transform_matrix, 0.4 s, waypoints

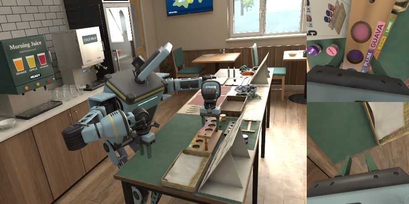R 400 -286 134, -1 -1 -100, 100 1 -1, 41. L 504 168 116, -1 0 -100, -97 -24 1, 73. Base. Camera 1185 -989 769, -66 67 -33, 74 66 -12
right matrix: -0.009 1.000 -0.007 0.400 1.000 0.009 -0.006 -0.286 -0.006 -0.007 -1.000 0.134; gripper: 0.041
left matrix: 0.245 -0.970 -0.012 0.504 -0.970 -0.245 0.000 0.168 -0.003 0.011 -1.000 0.116; gripper: 0.073
base: 0.000 0.000 0.000

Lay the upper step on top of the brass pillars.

left matrix: 0.253 -0.968 -0.005 0.504 -0.968 -0.253 0.005 0.170 -0.006 0.003 -1.000 0.112; gripper: 0.063
